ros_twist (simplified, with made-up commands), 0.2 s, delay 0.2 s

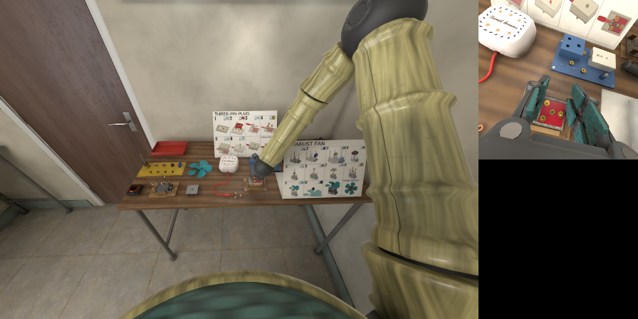R 740 -159 71, 60 -4 -80, -5 -100 1, 41. Camera 135 -8 709, 75 -7 -66, -9 -100 0

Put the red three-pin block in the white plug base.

twist: {linear: {x: 0.002, y: 0.003, z: -0.002}, angular: {x: 0.00, y: 0.00, z: 0.04}}
gripper: {position: 0.051}
